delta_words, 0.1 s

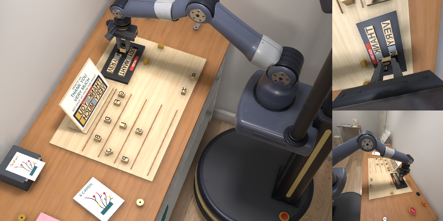R -114 1532 1313, 0 100 0, -96 0 29, 24. Base. Camera 1617, 3 84 55, 100 -4 0

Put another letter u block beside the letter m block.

R left 17 down 11 away 16 cw 1 close 9 B500500500
